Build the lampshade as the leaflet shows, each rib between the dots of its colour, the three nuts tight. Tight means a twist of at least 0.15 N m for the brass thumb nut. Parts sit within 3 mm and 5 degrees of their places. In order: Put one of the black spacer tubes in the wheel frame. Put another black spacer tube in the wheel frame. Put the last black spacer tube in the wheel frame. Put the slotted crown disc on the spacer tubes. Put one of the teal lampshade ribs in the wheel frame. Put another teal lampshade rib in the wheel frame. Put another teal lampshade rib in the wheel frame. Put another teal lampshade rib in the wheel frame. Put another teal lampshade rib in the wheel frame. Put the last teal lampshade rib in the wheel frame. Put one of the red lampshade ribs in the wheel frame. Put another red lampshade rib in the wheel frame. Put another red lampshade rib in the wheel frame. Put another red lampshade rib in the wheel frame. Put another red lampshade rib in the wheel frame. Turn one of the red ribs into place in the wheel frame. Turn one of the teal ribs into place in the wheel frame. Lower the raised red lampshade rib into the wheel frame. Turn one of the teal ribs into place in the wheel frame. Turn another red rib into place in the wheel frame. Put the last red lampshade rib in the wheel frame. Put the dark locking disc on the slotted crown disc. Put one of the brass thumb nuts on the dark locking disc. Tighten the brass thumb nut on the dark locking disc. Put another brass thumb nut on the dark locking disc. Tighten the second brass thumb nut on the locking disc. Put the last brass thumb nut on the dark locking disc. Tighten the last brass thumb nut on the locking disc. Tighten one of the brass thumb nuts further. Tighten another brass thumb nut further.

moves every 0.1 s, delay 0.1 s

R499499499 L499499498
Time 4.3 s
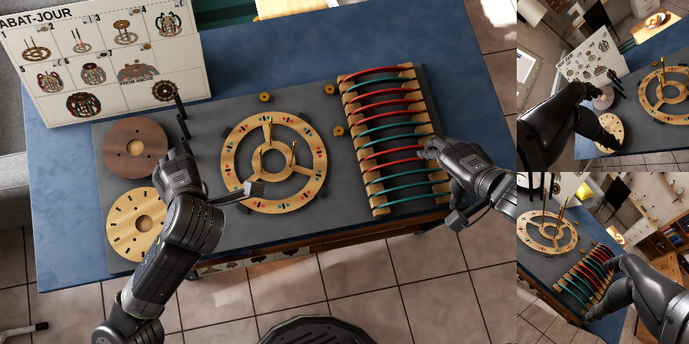C575 R587728308500600500460500592096t515488623i521606624m504606625r487607622l472604602e661694241 L471718302500600500540500408096t515512623i521394624m504394625r487393622l472396602e444723235

R500496498 L500496498
R500490497501500500500e501492498 L500490497e503493499
R500483497e501483496 L501482497501500500500e506486497
R500477497e500474496 L501476496e508481496
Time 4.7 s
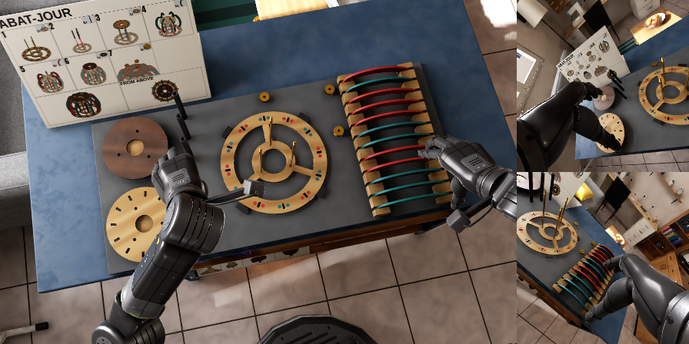C575 R587724307500600501460499592096t515488623i521606624m504606625r487607622l472604602e661690240 L472714301500600500540500408096t515512623i521394624m504394625r487393622l472396602e445720235

R500473497e499470496 L500473497e510479497
R500471498e498469495 L499471499e511476497
R499474499e498471496 L499475500e509478497
R499479500e499475497 L499480499e506481496
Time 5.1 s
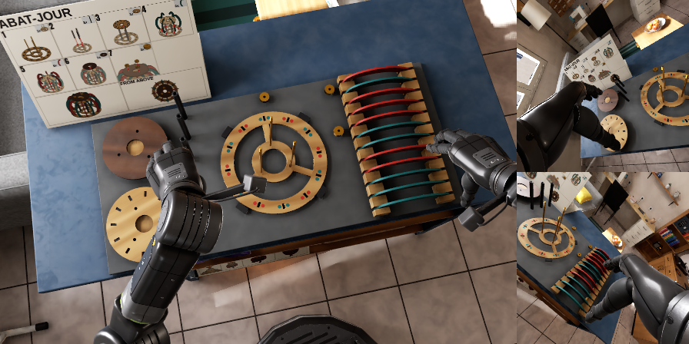C575 R588713307500600501460499592096t515488623i521606624m504606625r487607622l472604602e660678238 L472702301500600500540500408096t515512623i521394624m504394625r487393622l472396602e449710233

R499482499e500477498 L499483499e505483496
R500480499e500476497 L499481499e506482496
R499478499e500475497 L500479499e506480497
R499479499e499476498 L499478498e506480497
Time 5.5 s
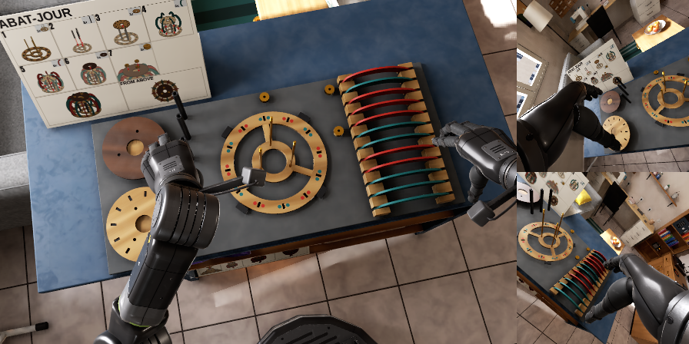C575 R588705307500600500460499592096t515488623i521606624m504606625r487607622l472604602e660667237 L472695301500600500540500408096t515512623i521394624m504394625r487393622l472396602e452702232

R499479499e499476498 L499479499e506481497
R499479499e500476498 L499480499e506481497
R499478499e500476499 L499480500e506481498
R499478499e499476499 L499479499e506480498
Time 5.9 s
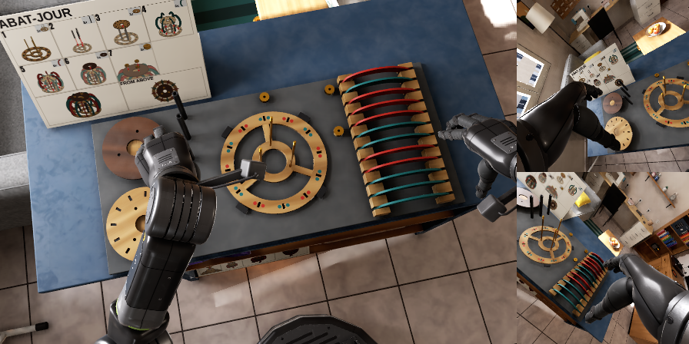C575 R587697307500600500460500592096t515488623i521606624m504606625r487607622l472604602e659657237 L471686301500600500540500408096t515512623i521394624m504394625r487393622l472396602e454694230

R499479499e499477499 L499480499e507482499
R499482499e500478500 L499483499e506484499
R499487500500500500500e500481501 L499488500e505488500
Re500490501 L499494499500500500500e505495501
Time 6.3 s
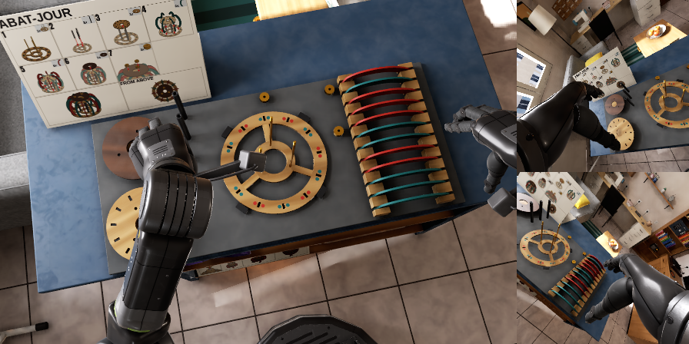C575 R587689308500600500460500592096t515488623i521606624m504606625r487607622l472604602e659647236 L471679301500600500540500408096t515512623i521394624m504394625r487393622l472396602e456687230

L499498499e504500502
hold
R500497498500500500500
hold
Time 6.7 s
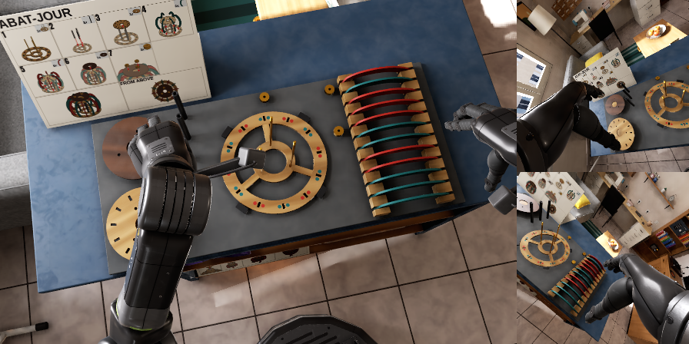C575 R587690308500600500460500592096t515488623i521606624m504606625r487607622l472604602e659647237 L471679302500600500540500408096t515512623i521394624m504394625r487393622l472396602e457687230

R499497498
hold
Ri501500500r500487501l500497502
Ri502500500m501500500r500460494l502476507
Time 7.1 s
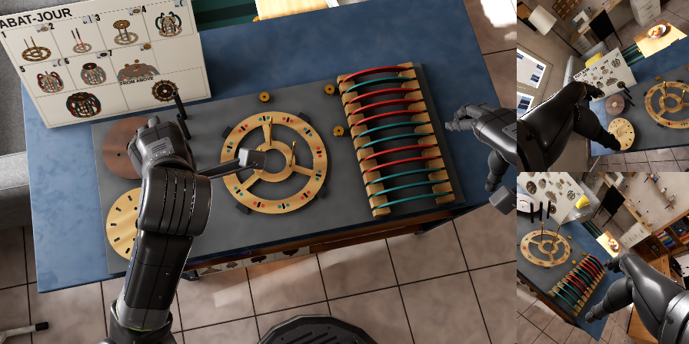C575 R587689308500600500460500592096t515488623i521606624m504606625r487603622l472604603e659647237 L471679302500600500540500408096t515512623i521394624m504394625r487393622l472396602e457687230

Ri502500500m502500500r502440468l506444494
Rm502500500r503451451l507440465
Rr503478455l504464454
Rl501493468
